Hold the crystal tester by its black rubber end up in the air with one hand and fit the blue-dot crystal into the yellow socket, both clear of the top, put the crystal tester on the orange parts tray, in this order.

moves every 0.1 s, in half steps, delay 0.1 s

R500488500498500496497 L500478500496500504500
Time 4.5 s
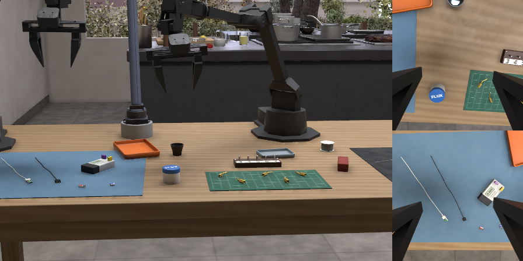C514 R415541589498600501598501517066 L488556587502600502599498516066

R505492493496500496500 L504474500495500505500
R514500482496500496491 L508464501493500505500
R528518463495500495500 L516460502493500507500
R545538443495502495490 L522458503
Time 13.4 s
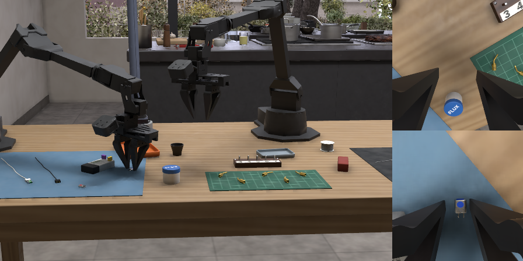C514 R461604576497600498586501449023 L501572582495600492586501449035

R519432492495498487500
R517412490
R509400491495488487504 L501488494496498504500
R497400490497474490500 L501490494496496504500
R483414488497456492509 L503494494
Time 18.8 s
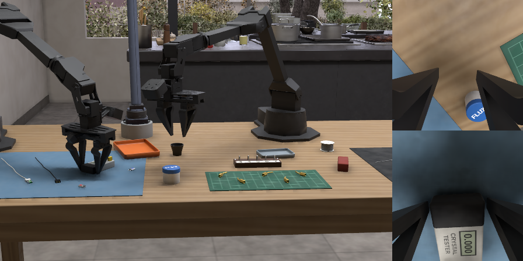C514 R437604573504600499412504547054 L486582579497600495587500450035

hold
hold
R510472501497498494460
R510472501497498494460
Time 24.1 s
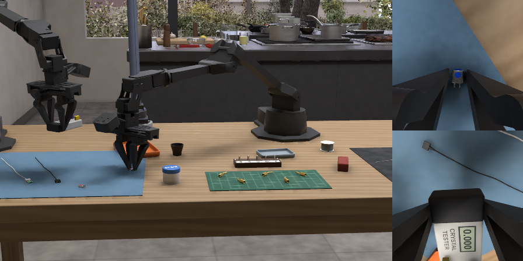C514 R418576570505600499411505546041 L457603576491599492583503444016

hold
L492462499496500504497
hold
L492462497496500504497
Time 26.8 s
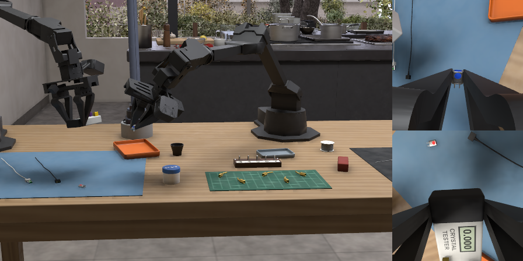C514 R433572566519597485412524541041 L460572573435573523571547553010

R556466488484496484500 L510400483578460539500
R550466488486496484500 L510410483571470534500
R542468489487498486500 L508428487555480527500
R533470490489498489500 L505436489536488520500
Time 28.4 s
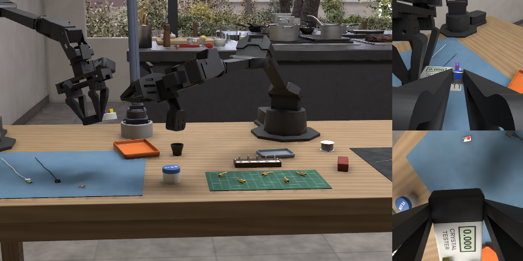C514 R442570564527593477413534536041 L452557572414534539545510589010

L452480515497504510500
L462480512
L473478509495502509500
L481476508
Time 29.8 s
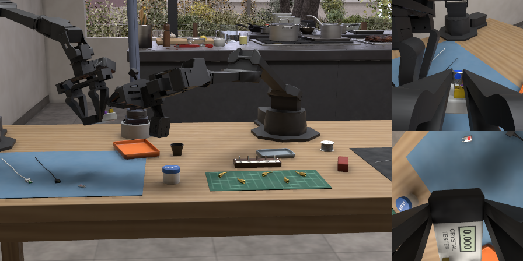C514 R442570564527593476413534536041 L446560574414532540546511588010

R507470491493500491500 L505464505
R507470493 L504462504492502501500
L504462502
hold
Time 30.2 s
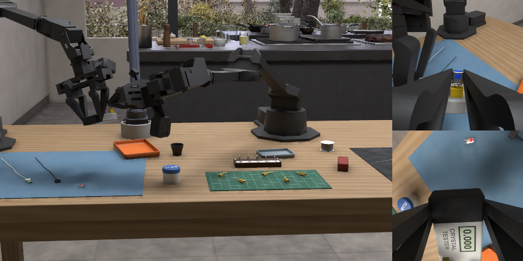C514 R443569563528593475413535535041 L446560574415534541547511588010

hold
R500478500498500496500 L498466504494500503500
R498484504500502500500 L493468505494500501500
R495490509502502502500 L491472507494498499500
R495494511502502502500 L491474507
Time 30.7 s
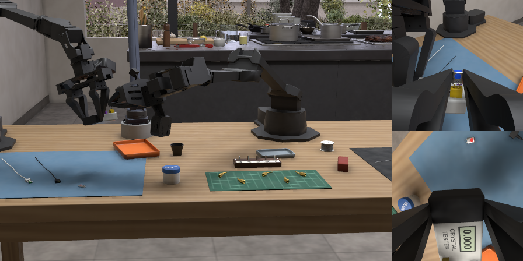C514 R442570563527593476413534535041 L446560574416535541547511588010

R497494510 L493472505
R501492508500500500500
hold
hold
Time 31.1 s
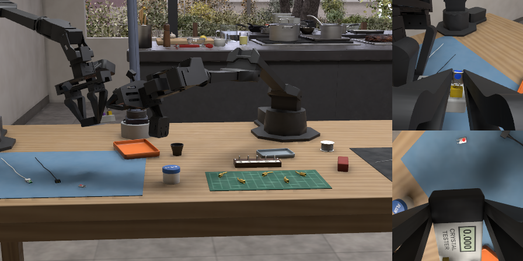C514 R441571564524594477413532537041 L445561575416536541547510588010

R506478501499502494500 L500468500
R504470498499504492500 L500474498
R506466501 L503482492492498503500
R510462503497502490500 L505488489
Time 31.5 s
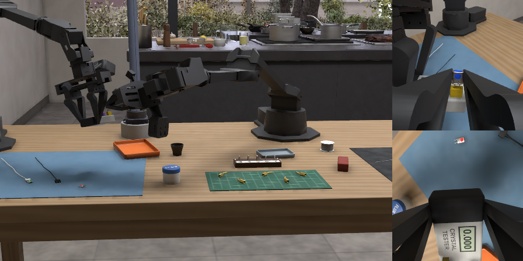C514 R441571564524594477413531538041 L444562575416536540547511588010

R511458505497500490500 L510494487
R513456506497500488500 L512496483492498499500
L512498483
hold
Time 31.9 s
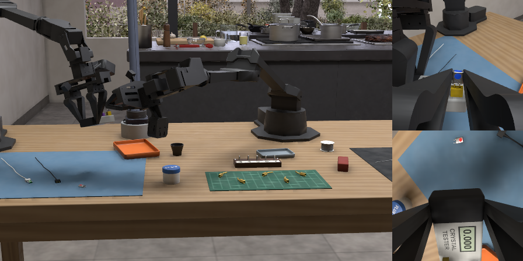C514 R441571564524595478413531538041 L444562575416537540547512587010

hold
R512460501495500489500 L507488489496498502500
R510464501495500491500 L505482493498498502500
R515462508495494491500 L505490489502494500500
R520460516493490491500 L508502485504492496500
R522456521 L512506479500492498500
R524452523495492487500 L517506474494494497500
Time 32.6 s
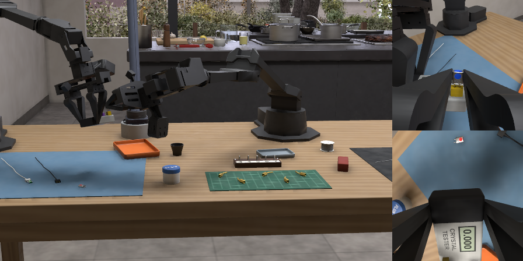C514 R441571564524595477412531537041 L444562575416536540546510588010

L517502474490494499500
hold
L517498474492494499500
hold
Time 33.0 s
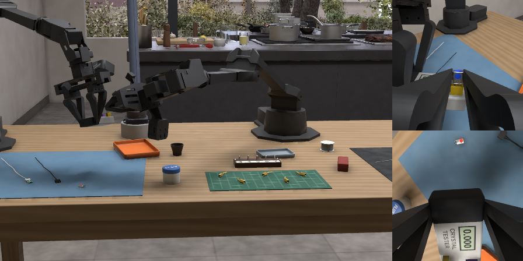C514 R440571564523594477412531536041 L444563575416537540547511588010

L517494474494494499500
R524454523497496488500 L517490472490494503500
R522456523499496488500 L518486468485494506500
R525454527499494488500 L521490460483494506500
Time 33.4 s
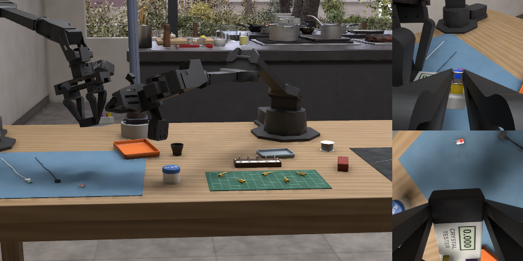C514 R440571564523595477412531537041 L444564575416537540547514587010

R530448534500494486500 L527492455485492504500
L528492453488490503500
R532448536
hold
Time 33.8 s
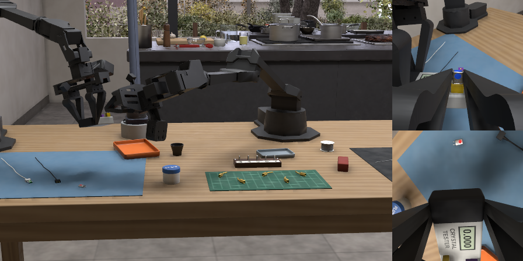C514 R440571564523595478412530537041 L444564574416537539548518586010

hold
R529450528495490487500 L522496462496488500500
R526454521 L515496472500490498500
R519460510493492489500 L510488485502494500500
R514464504493496491500 L504474496500498502500
R510470501495498493500 L502464502500500504500
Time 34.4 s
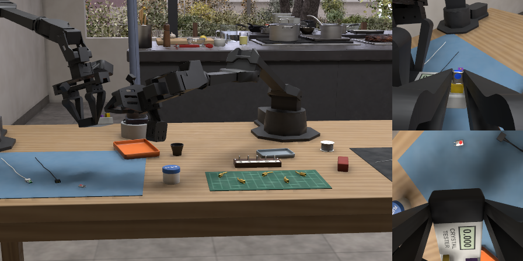C514 R440571563523595477412531536041 L444564574415536539547516587010

R508474501 L497456508497500506500
R506476499 L497454508497502508500
hold
hold
R504476498496500496500
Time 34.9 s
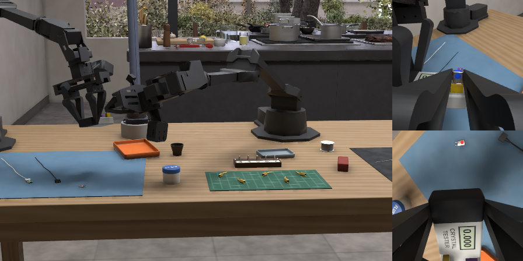C514 R440571564524594477412531535041 L444564574416536540547515587010

R504476498
hold
L495454505495500507500
R504474496 L496456504
R502474496 L496458502495500507514
L498460502
hold
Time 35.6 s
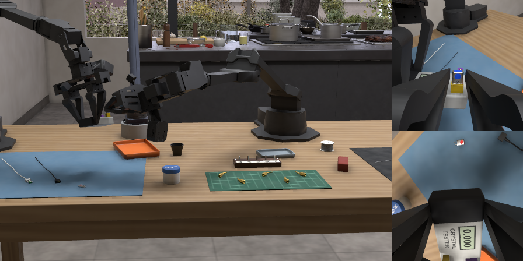C514 R440571564523595477412530535041 L444564575415536540547515587023

hold
L500460500
L506456497
R504474496 L517450494
R506482503496498496500 L534444486
R505492513498492500500 L551438480495498505500
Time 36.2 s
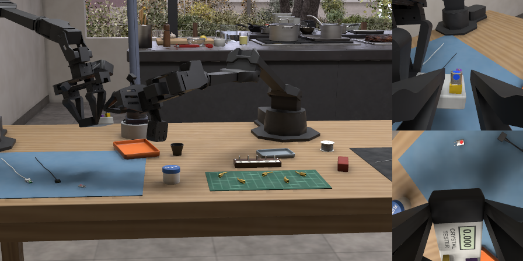C514 R440571564523595477412530535041 L445564575416536541548515586024

R508504535501482506500 L569432478496496504500
R513514560503472512500 L579426481496494500500
R521526593508458519500 L584428492496494498500
R531536618511446525500 L582436502496496498500
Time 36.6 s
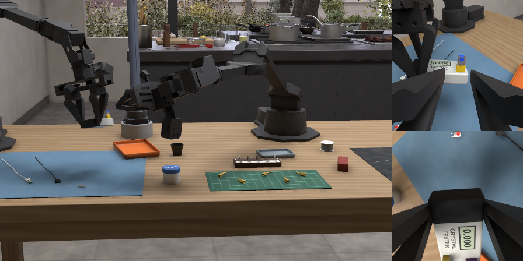C514 R441574570520596482406524525041 L456561571416537540546511588024

R545536634511438525500 L572440508
R561532638512436521500 L557442511
R577524634512438518500 L535436508489500507500
R586522629515440514500 L517432506486502513500
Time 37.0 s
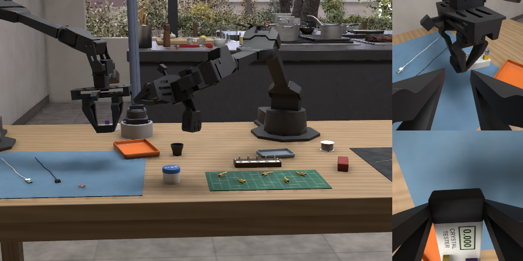C514 R448582592509599494401508492041 L465558572416538539546510588024

R585520619515446512500 L504444502486504513500
R578516606515454510500 L498460502490504513500
R561508582511466505500 L496464500
R546500556508476503500
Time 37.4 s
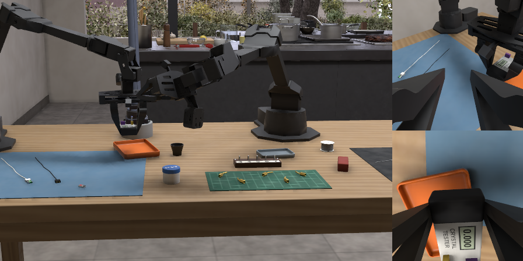C514 R460588609500600504406501466041 L465556573416536540547514587024

R531492530504486498500 L496468498
L496470498493500507500
hold
R512480503
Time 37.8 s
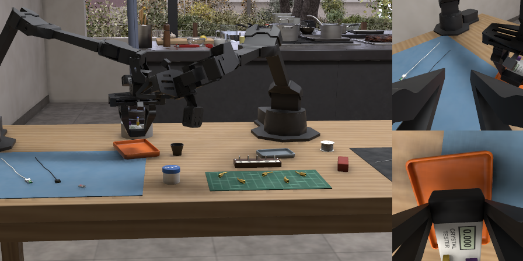C514 R462590612498600506408500460041 L465555572415536540547515587024

R512482503
R509492505500496496500
R507504507
R509518507500494498500
R509530507500492498500
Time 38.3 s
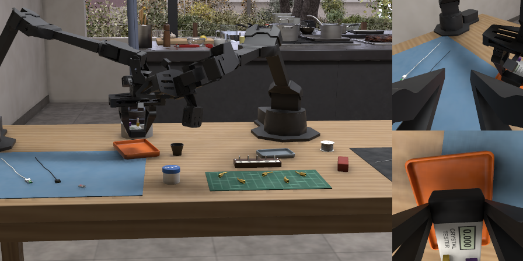C514 R462591612498600506408500460041 L465555572415536540547515587024

R509540509500492498500
R511540509500492498500
R509534507
R507526507
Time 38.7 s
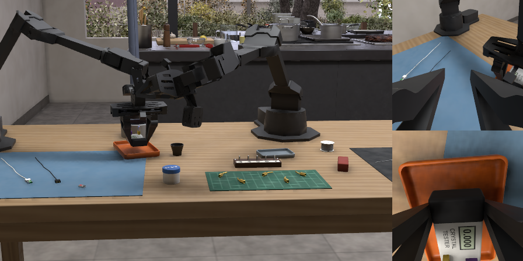C514 R463599613497600506410500457041 L465555572415536540547515587024

R505516507
R505508507
hold
hold
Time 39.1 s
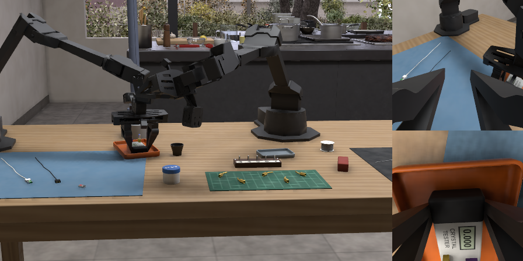C514 R463602613497600506410500456041 L465555572415536540547515587024

hold
R508486501498500496500
R510476497499500494512
R510474497
hold
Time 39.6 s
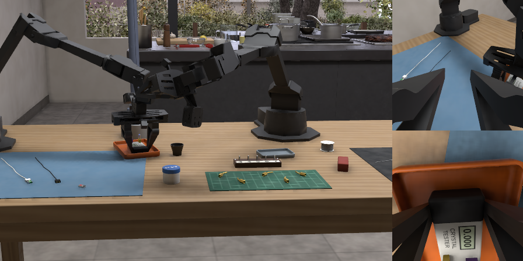C514 R463602613497600506410500456051 L465555572415536540547515587024

hold
R512472497499500492500
R514460498
R514448498499500490500
R515432496497502490500
R515418496
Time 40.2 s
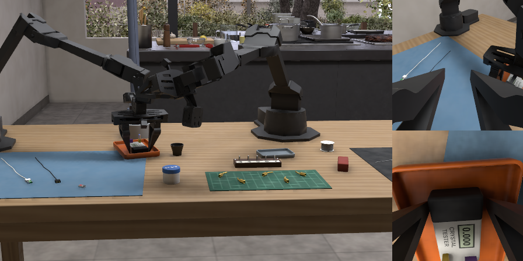C514 R463602613496600506410499456053 L465555572415536540547515587024

R511400493
R503390492
R489382491499500490500
R475378489499500492500
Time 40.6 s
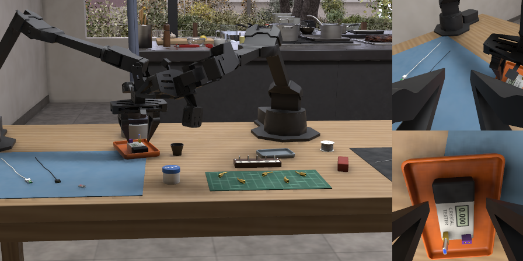C514 R462592613497600506410499456053 L465555572415536540547515587024

R469378488
R469386488
R475404491
R483422492
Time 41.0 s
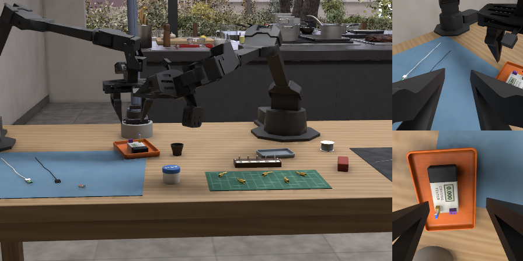C514 R457578612497600506410500456053 L465555572415536539547515587024

R491440493499500492500
hold
hold
hold
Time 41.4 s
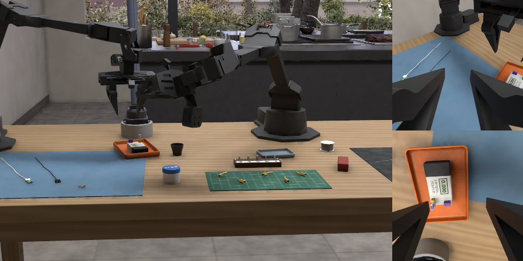C514 R456575611497600506410500456053 L465555572415536539547515587024

hold
hold
hold
hold
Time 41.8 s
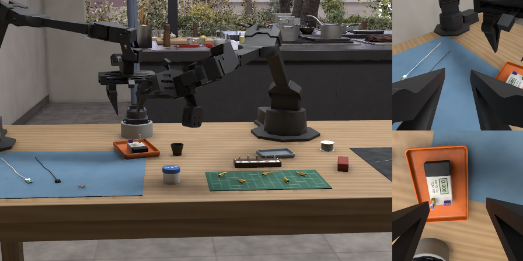C514 R456575611497600506410500456053 L465555572415536539547516587024

hold
hold
hold
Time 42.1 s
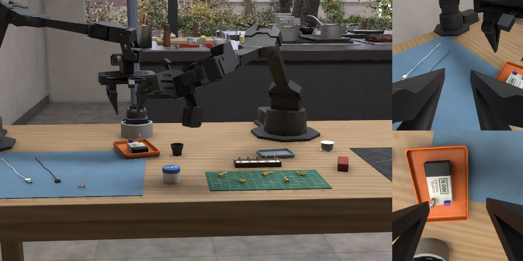C514 R456575611497600506410500456053 L465555572415536539547516587024

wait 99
R504468496
hold
hold
hold
hold
hold
hold
hold
hold
hold
hold
hold
hold
hold
hold
hold
hold
hold
hold
hold
hold
hold
hold
hold
hold
hold
hold
hold
hold
hold
hold
hold
hold
hold
hold
hold
hold
hold
hold
hold
hold
hold
hold
hold
done
